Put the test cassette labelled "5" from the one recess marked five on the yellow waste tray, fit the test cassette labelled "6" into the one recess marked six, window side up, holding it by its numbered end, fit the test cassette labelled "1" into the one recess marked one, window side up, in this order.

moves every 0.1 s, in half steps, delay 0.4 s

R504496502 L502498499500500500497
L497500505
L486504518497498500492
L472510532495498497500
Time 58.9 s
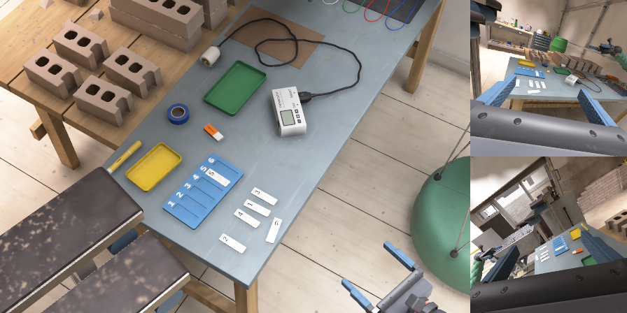C556 R526775560437507423428530562110e630801704 L556800388438507578577492563110e691869364

L461514544493496495493
L449518558492494493500
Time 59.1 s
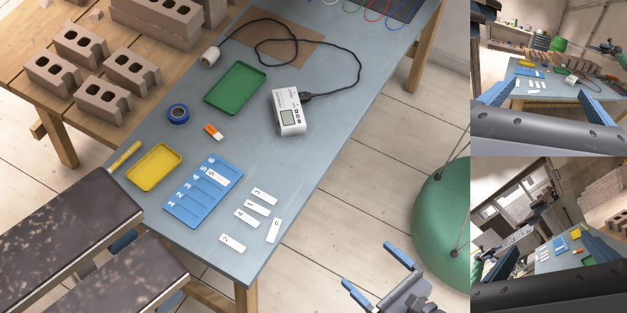C556 R526775560437507423428530562110e630801704 L556800388438507578577492563110e691869364

L439522571491494495492
L431526577489494493500e439496523
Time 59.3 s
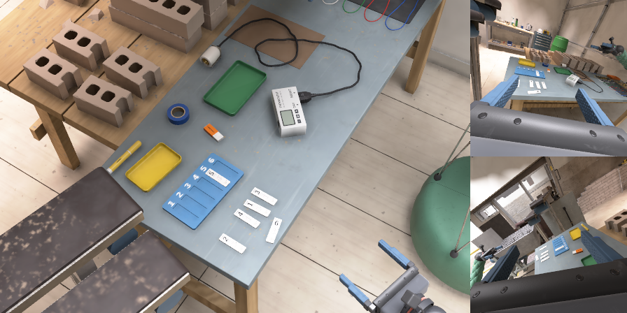C556 R526775560437507423428530562110e630801704 L553801390437508577577493563102e690869364

L431528577489494493493e436496525
L429528578488494491500e434494526
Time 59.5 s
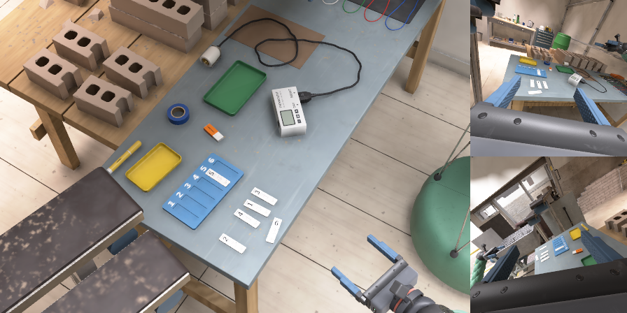C556 R526775560437507423428530562110e630801704 L549803395436512576576492565095e687868365

L429530581488494491492
L430528580488492491500
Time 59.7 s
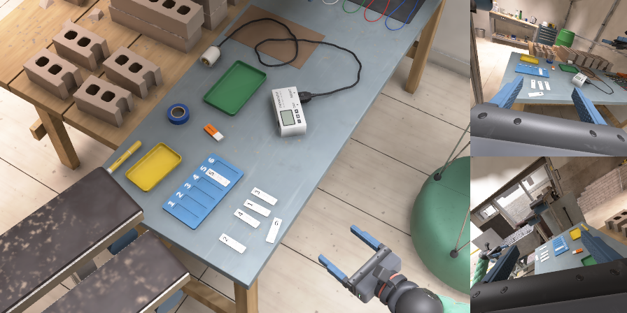C556 R526775560437507423428530562110e630801704 L541805403435516574574493566087e683867366

L429530578489492493492
L428530580489494493500
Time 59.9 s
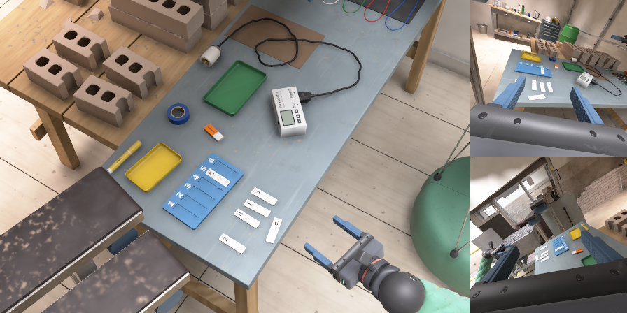C556 R526775560437507423428530562110e630801704 L534809411434521572573494568080e677867368

L429532578488494491493e426490545
L430532580488494491500e425490551
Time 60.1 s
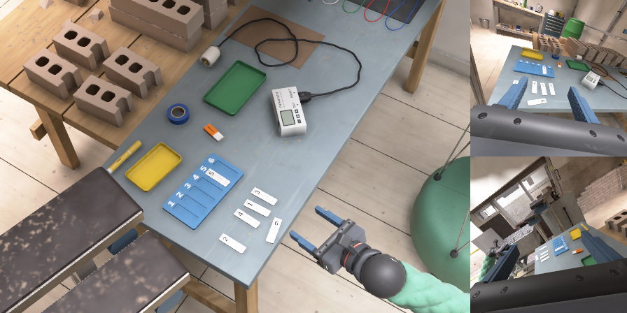C556 R526775560437507423428530562110e630801704 L526812420434526570571494570072e670866371

L430534580488494491492
L429536578488494491500
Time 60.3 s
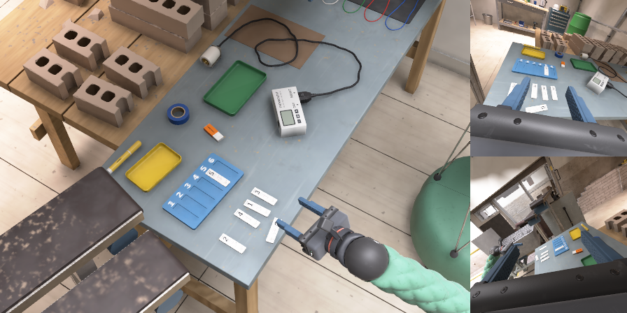C556 R526775560437507423428530562110e630801704 L518815428433530567569495572064e663864373

L429538578488492491494
L431538577489492493500
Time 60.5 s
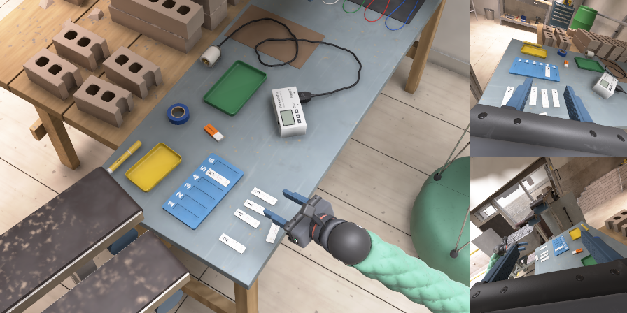C556 R526775560437507423428530562110e630801704 L510819436432535565568496573057e656863377

L434540575489494493495
L442542566491496492500e441490564
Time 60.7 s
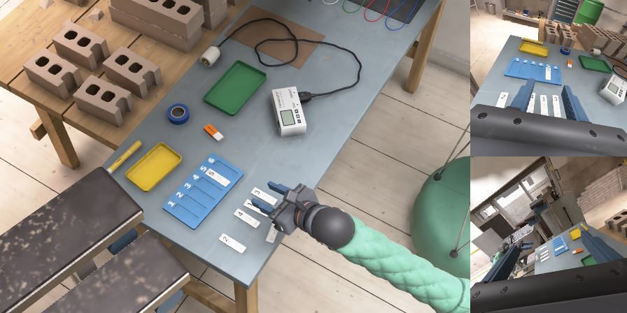C556 R526775560437507423428530562110e630801704 L503823444432540562567497575049e649862382

L448540561492496493497
L460538546493496495500
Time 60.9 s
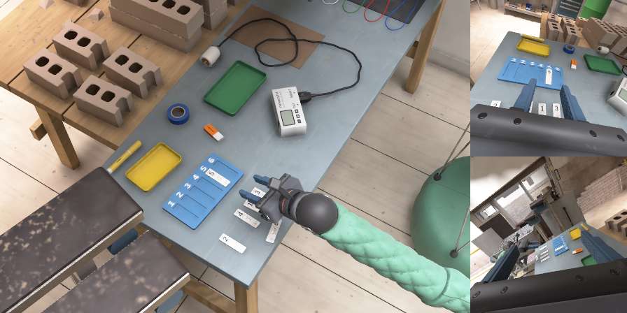C556 R526775560437507423428530562110e630801704 L495827453432544559565498576043e642860387

L468536537493496495500
L480532523
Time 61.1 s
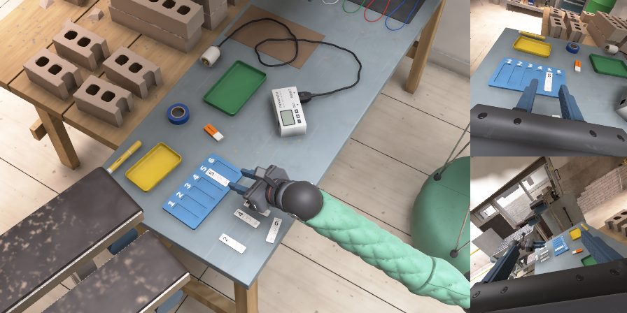C556 R526775560437507423428530562110e630801703 L488832460433548556563499577038e636859392

L488526514
L497518505
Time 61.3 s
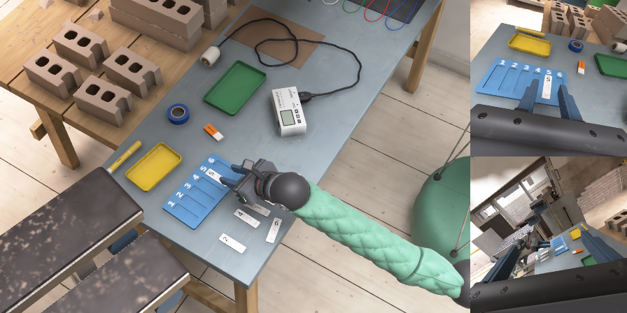C556 R526775560437507423428530562110e630801703 L483836466433551554562499578035e631858398

L500506500
hold
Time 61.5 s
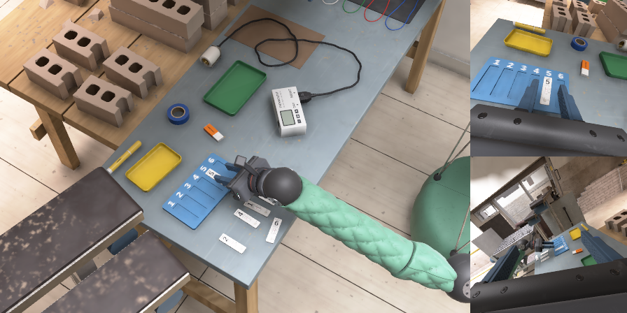C556 R526775560437507423428530562110e630801703 L479840470433553552561500579035e628857402

hold
hold
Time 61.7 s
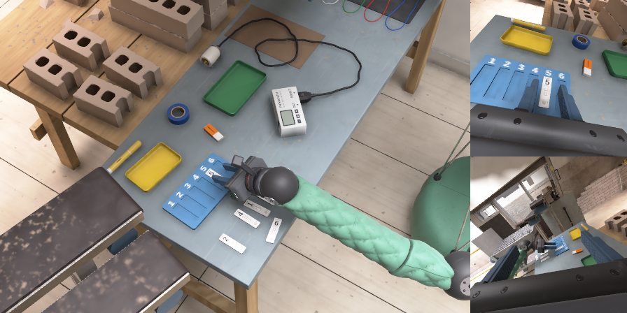C556 R526775560437507423428530562110e630801703 L478843471433554552561500579035e627858404

hold
hold
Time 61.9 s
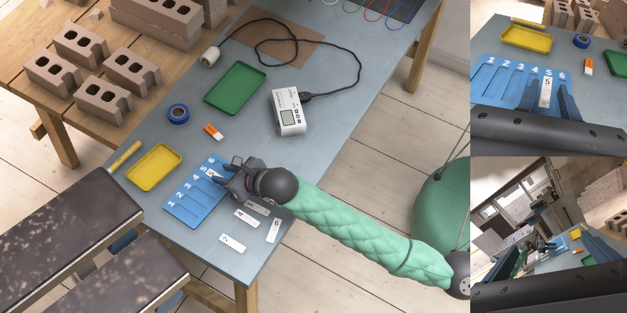C556 R526775560437507423428530562110e630801704 L478844471433554552561500579035e627858404

L505492496
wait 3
L497506505500500500492
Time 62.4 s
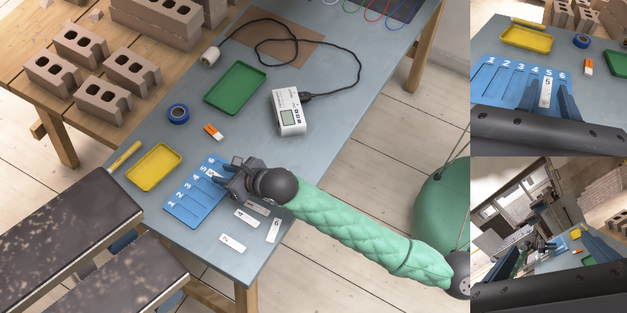C556 R526775560437507423428530562110e630801704 L478844471433554552561500579035e627858404

L490514510
L489520511
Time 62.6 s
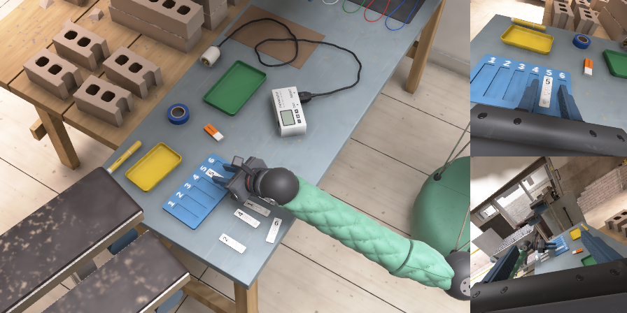C556 R526775560437507423428530562110e630801704 L478843471433554552561500579035e627858404

L493518508498500501500
L500516503
L502510499
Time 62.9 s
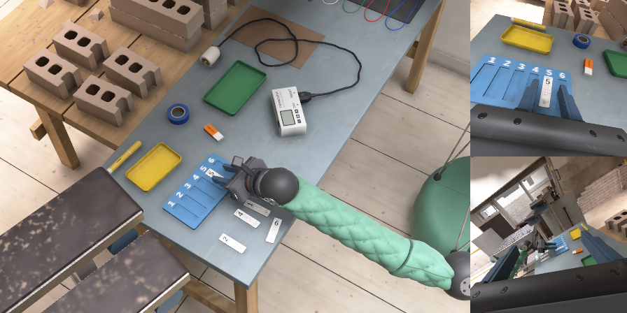C556 R526775560437507423428530562110e630801703 L478844471433554552561500579035e627858404

L502504499
hold
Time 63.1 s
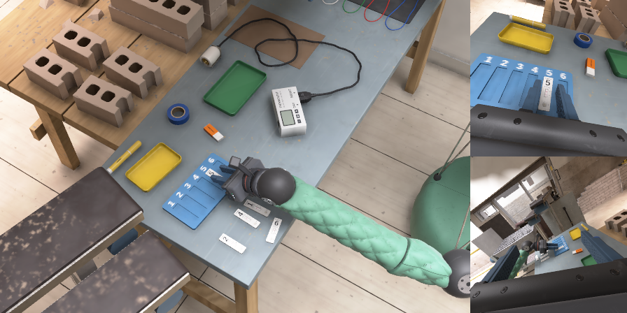C556 R526775560437507423428530562110e630801703 L476846472433554552561500579027e626858405

hold
hold
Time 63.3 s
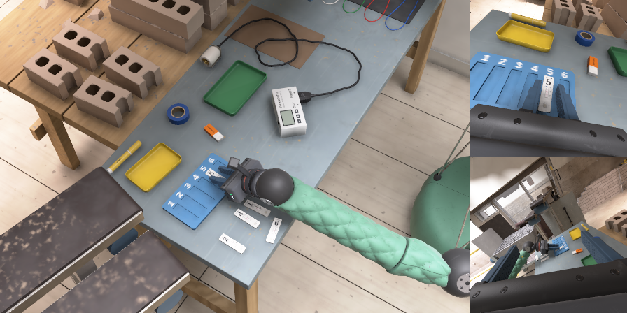C556 R526775560437507423428530562110e629801703 L476849473433554551561501579027e626859406

hold
hold
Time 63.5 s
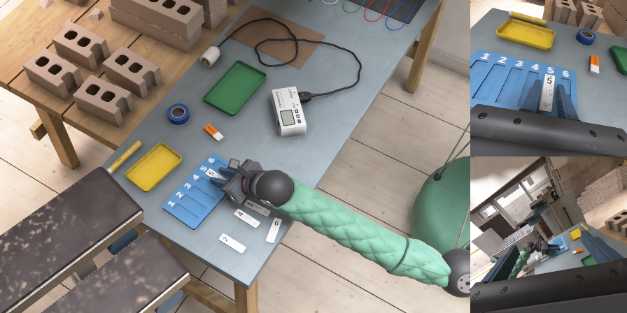C556 R526775560437507423428530562110e630801703 L476849473433554551561501579027e627859406

L503498500500500500473
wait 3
L503494498
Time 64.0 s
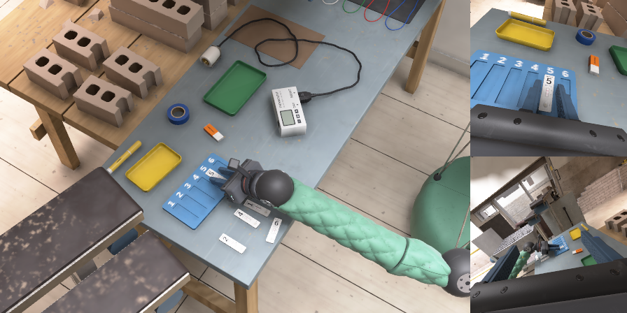C556 R526775560437507423428530562110e630801703 L476849473433554551561501579027e626859406

L503488498
L500478500
